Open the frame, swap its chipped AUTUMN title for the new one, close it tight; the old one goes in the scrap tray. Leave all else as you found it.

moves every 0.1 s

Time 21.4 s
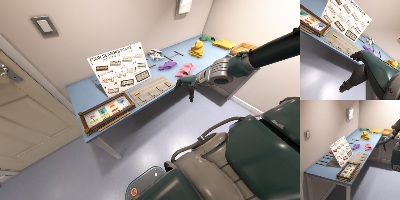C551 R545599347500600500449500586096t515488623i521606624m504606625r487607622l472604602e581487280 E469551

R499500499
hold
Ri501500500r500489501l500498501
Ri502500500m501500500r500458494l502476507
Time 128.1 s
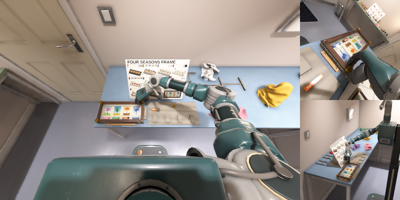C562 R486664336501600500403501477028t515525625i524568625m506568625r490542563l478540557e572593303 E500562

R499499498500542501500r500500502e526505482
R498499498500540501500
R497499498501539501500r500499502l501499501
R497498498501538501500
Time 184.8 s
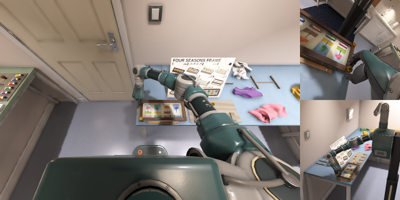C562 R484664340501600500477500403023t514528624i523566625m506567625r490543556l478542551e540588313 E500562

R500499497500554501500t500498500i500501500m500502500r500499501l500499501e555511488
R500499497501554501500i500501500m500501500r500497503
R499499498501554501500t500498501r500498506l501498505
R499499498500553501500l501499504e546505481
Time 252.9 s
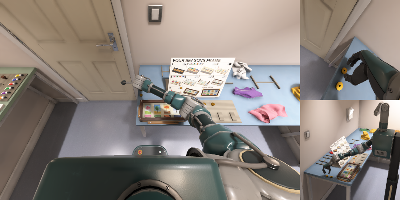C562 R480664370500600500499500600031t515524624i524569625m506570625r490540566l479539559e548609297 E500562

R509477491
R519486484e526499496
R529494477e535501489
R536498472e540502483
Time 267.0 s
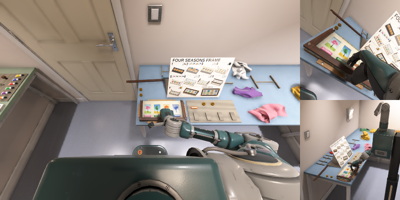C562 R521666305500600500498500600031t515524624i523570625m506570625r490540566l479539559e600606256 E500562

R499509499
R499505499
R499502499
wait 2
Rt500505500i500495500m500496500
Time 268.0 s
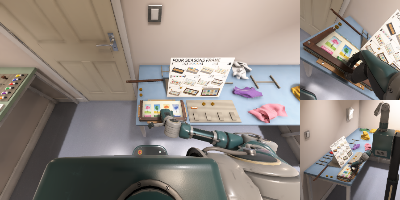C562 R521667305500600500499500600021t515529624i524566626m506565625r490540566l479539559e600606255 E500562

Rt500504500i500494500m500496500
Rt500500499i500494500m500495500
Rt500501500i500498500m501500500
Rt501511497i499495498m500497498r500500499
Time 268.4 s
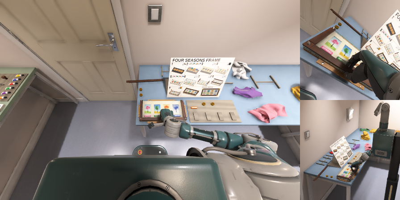C562 R521667305500600500499500600018t515529624i524562626m506562626r490540566l479539559e600606255 E500562

Rt502521494i499492497m500494497r500500497l500500497
Rt503526490i498488495m499489495
Rt502523491r500500497l501500497
Rt502523491i498487495r500500497l501501498
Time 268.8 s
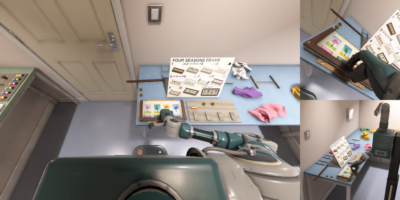C562 R521667305500600500499500600014t515533624i524562625m506562625r490540562l479540556e600606255 E500562

Rm499488495l501501498
Rr500500497l500500498
Rl500500498
Ri498487496m500489495r500501497l500500498
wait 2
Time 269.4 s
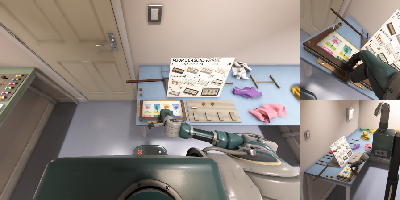C562 R521667305500600500499500600014t515533624i524562625m506562625r490541558l479540552e600606255 E500562

Rr499501498l500501499
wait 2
R499499499
R499495500r500502499l500501499
R499490500
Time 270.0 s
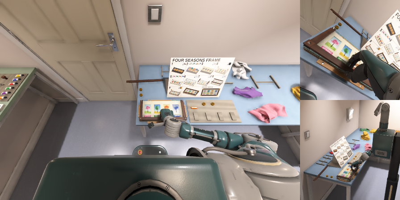C562 R521666305500600500499500600014t515533624i524562625m506562625r490543556l478542551e600606255 E500562

R500486500
R500485499
R499487499
R499492499
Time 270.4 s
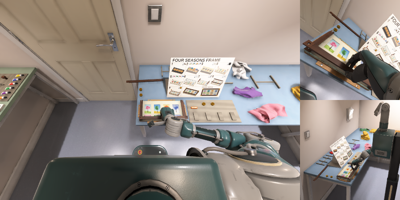C562 R521660305500600500499500600014t515533624i524562625m506562625r490543556l478542551e601605256 E500562

hold
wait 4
R498500500
hold
hold
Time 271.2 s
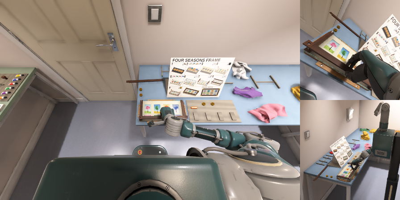C562 R520660305500600500499500600014t515533624i524562625m506562625r490543556l478542551e600605256 E500562

hold
R499494500e502495504
R496489503
R489492514
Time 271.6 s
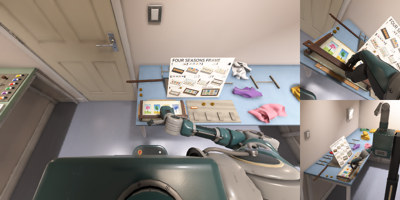C562 R520658306500600500499500600014t515533624i524562625m506562625r490543556l478542551e600605258 E500562

R481497525
R474499536
R469499542
R467499545e466510535
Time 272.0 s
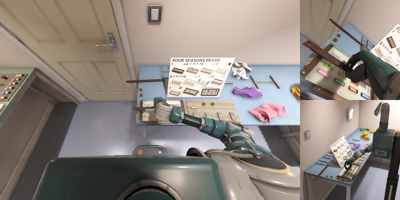C562 R508658323500600499499501600014t515533624i524562625m506562625r490543556l478542551e589611268 E500562

R467499545
R468499545
R468499544
R467499545
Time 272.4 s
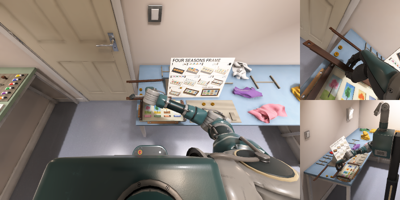C562 R494658343500600499498501600014t515533624i524562625m506562625r490543556l478542551e573613282 E500562

R467499545e462495530
R468499545
R471499544
R481499540
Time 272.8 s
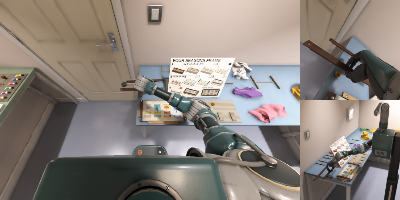C562 R482658363500600499498501600014t515533624i524562625m506562625r490543556l478542551e556611294 E500562

R493499537
R507501537501500500500
R516505536e496488512
R514517527e496493507
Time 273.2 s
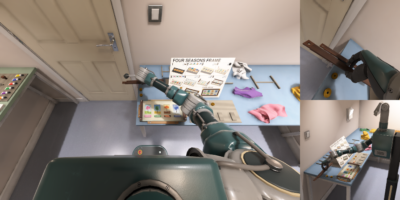C562 R485659379500600499499501600014t515533624i524562625m506562625r490543556l478542551e550606300 E500562

R509529516
R503532505
R500528500
R500520498
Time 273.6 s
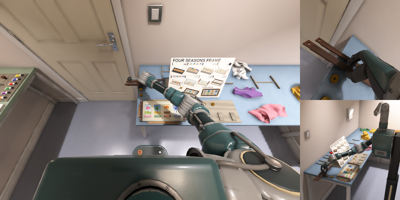C562 R487672382500600499499501600014t515533624i524562625m506562625r490543556l478542551e546607300 E500562

R500513498
R499506499
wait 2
Rt502517495i498490497m500491497
Rt501506498i499497499m500497499
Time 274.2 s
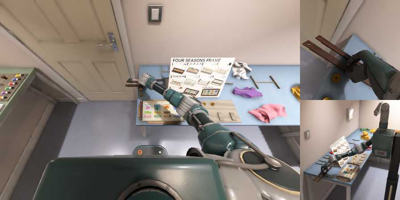C562 R487674382500600500499500600014t515532624i524562625m506562625r490543556l478542551e545608299 E500562

Rt500499500i500501500m500501500
Rt500499500i500501500
Rt500498500i500502500m500502500
Rt500498500i500502500m500502500
Rt500494500i500506500m500506500r500499501l500499501
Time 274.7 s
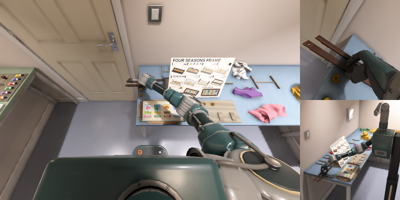C562 R487674382500600500499500600019t515530624i524564626m506565625r490543556l478542551e545608299 E500562

Rt500492500i500507500r500499502l501497503
Rt500491500i500507500r500498506l501497504
Rr500499504l501499505
Rt500495501i500503500r500498506l500500504
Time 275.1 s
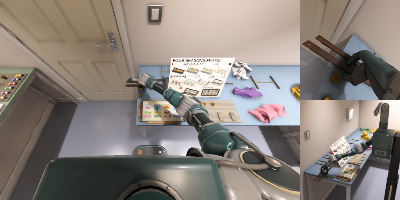C562 R487674382500600500499500600033t515522624i524571625m506570625r490541560l479539555e545608299 E500562

Rt500497501r500499505l500500502
Rt501506499i500497499m500497499l501500503
Rt501516497i499491499m500493498r500500499l501500500
R499499499t502525493i499487497m500489496r500500497l501501498
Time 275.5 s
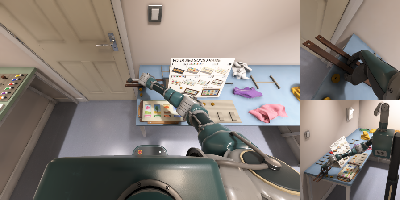C562 R487675382500600500499500600026t516527623i523569625m506567624r490540565l479539558e545608299 E500562

R499494499i499490498
R499489499t500508498i500495499m500494499r500500497l501500498
R500488499t499498501i500499500m500499500r500500497l500500498
R499489499t499492502i500503501m500502501l500500498
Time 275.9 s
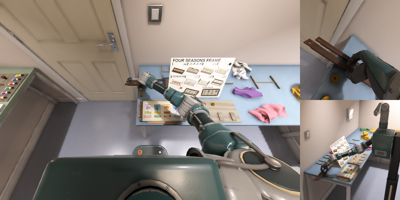C562 R487671382500600500499500600016t516533623i523565624m507564624r490540561l479540555e546607299 E500562

R499493499r500501499
R499496499t500494501i500504501m500503501r500501501l500500502
Rt500496501m500504501r500500503l500499503
Ri500502500
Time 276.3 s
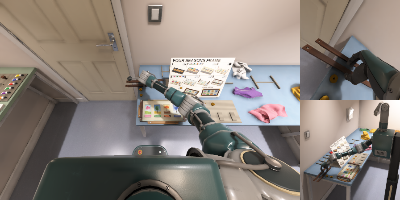C562 R487669382500600500499500600028t515525624i523569625m507568625r490541561l478540555e547607300 E500562

Rr500500502l500500502
Rr500500502l500500502
R499499499r500500502
R499492499r500500502l500500502
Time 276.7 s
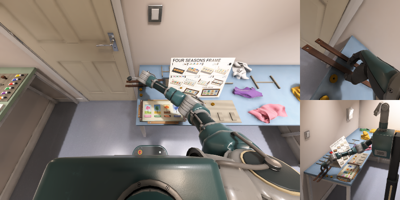C562 R487669381500600500499500600030t515524625i523570625m507570625r490540564l478539558e547607300 E500562

R500483498r500500502
R503476495501499499500l501500501e513494504
R506475489501496499500
R514483478500488500500
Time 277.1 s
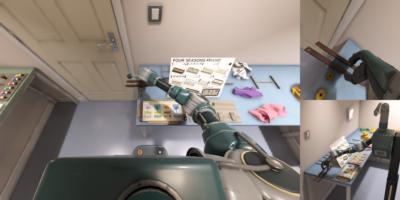C562 R489659378500600501494499600030t515524625i523570625m507570625r490540566l479539559e553605300 E500562

R522493466499481500500
R529498458500476500500
R531500454500474500500
R533501454499474500500e557483476
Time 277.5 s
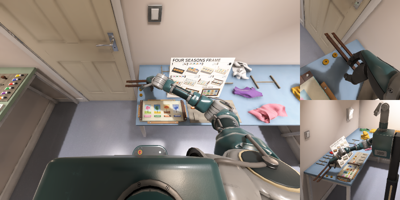C562 R501658361500600501459499591030t515524625i523570625m507570625r490540566l479539559e576604291 E500562

R534501456499474499500e554476478
R538501460499473499500
R542501464499473500500
R546500469499474500500
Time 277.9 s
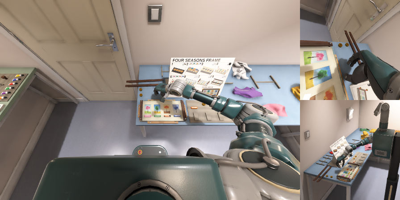C562 R516658346501600501431500572030t515524625i523570625m507570625r490540566l479539559e598593281 E500562

R548501471499474500500
R548501472499475500500
R549500472499475500500
R549500473500475500500
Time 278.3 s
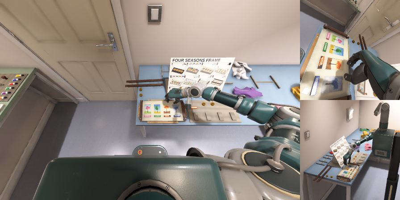C562 R540658332501600500407501537030t515524625i523570625m507570625r490540566l479539559e611578271 E500562

R548500474500475500500
R543500475499477500500
R537500479499480500500
R525502485500486500500
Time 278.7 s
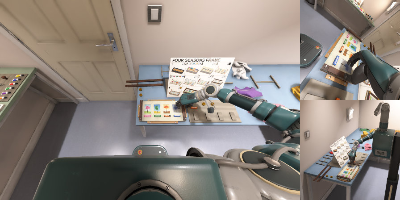C562 R557658323500600501400500506030t515524625i523570625m507570625r490540566l479539559e617573263 E500562

R514504492500492500500
R506504496
hold
R500500499500499499500
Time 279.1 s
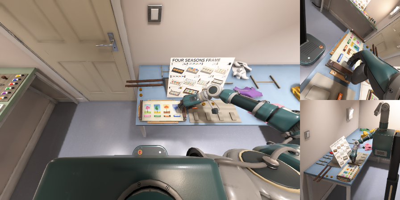C562 R560660321500600500400500501030t515524625i523570625m507570625r490540566l479539559e617572261 E500562

hold
R499499499500500500500
hold
hold
R498506501500499500500
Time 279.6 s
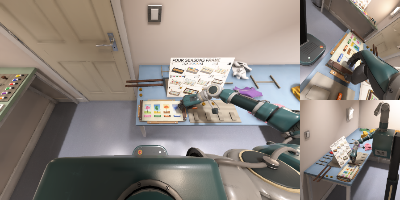C562 R560660321500600500400500501030t515524625i523570625m507570625r490540566l479539559e617572261 E500562

R496513502500498500500
R496514502500498500500
R498511501
R499509499
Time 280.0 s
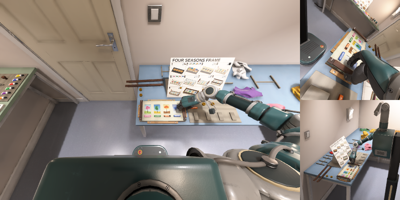C562 R559666322500600500400500498030t515524625i523570625m507570625r490540566l479539559e615576264 E500562

R499508499
R499505499
R499503499
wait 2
R500502499t500504500i500499501m500498501
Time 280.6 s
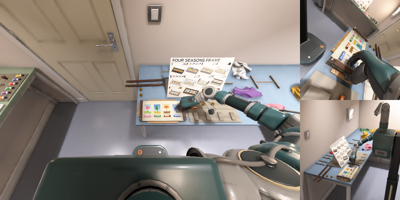C562 R559667323499600500400499498030t515524625i523569625m507569625r490540566l479539559e615577264 E500562

R500501499t500506499i500497500m500495500
R500501499500500499500t500506500i500496500
Rt500505500i500495500m500494500
Rt500499500m500495500
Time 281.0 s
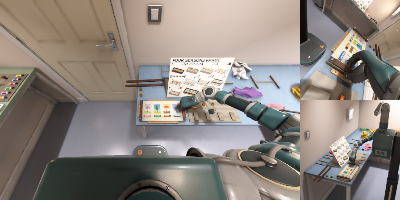C562 R559667322499600500400499498021t515529625i524567625m507564625r490540566l479539559e615577264 E500562

Ri500495500m500495500
Ri500494500m500494500
Ri500494500m499500500
Ri500494500m500501500
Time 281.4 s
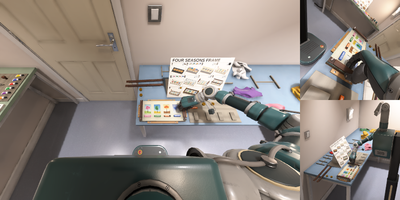C562 R559667323499600500400499498019t515526625i524562626m507559626r490540566l479539559e615577264 E500562

Ri500493500
Ri500493500
Rt500506499i499496498m500497499
R500502498t501516496i498493496m499493497r500500498l500500498
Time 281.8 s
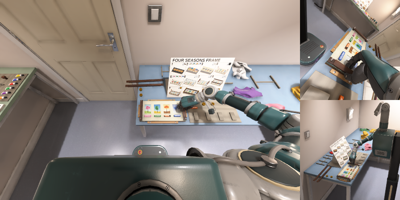C562 R559666323499600500400499498018t515526625i524559627m507560626r490540566l479539559e615577264 E500562

R500500499t502524493i497489495m499490495r500500497
R498497499t503524492i498488495m499490495l501500497
R498492499i498487495r500500497
R498487499r500500497l501500498
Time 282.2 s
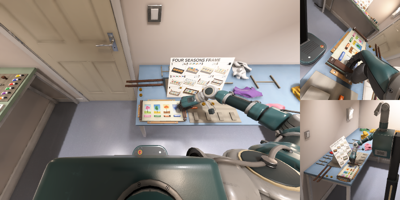C562 R559665322500600500400500498014t515529624i524559625m506559625r490540563l479539556e615576264 E500562

R499486499t502523492l500500498
R499488499r500500497l500500498
R499493500
R498497500r500500497l500501498
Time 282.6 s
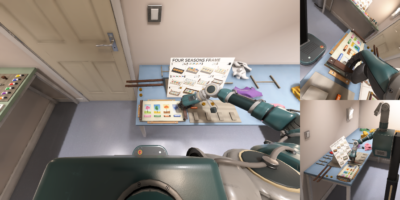C562 R559661322500600500400500498014t515529624i524558625m506559625r491540560l479540554e616574263 E500562

hold
R499499499
Rr499501499l500501498
hold
R499499499
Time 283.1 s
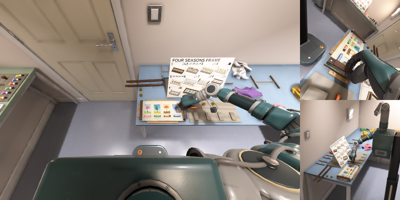C562 R559661322500600500400500498014t515529624i524558625m506559625r490541557l478541551e616574263 E500562

R498493499r500501499
R496488500500501500500
R487490504500507500500
R476496508500515500500r500502499e498499506
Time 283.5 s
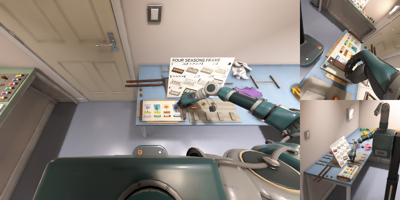C562 R555657324500600500400500506014t514529624i524558625m506559625r490542556l478541551e616573263 E500562

R464499513500522499500
R456498517500527500500
R454498516500528501500
R456499515501526500500e488518514
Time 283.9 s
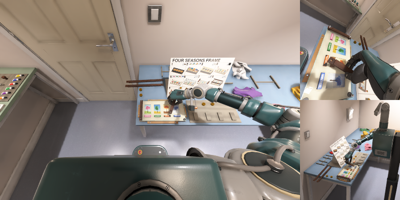C562 R537657331500600499410501543014t514529624i524558625m506559625r490543556l478541551e613576269 E500562

R456499515501526500500e482532510
R453499517501528500500e475544508
R452499519501531500500e466547511
R451499521501532500500
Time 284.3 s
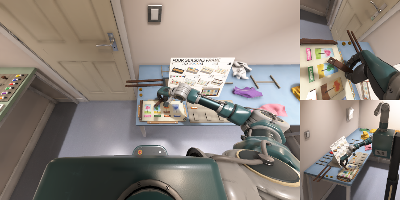C562 R517657339500600499436501577014t514529624i524558625m506559625r490543556l478541551e602593274 E500562

R456499524501531500500
R466499527501528500500
R479499534501526500500
R491500543501524499500
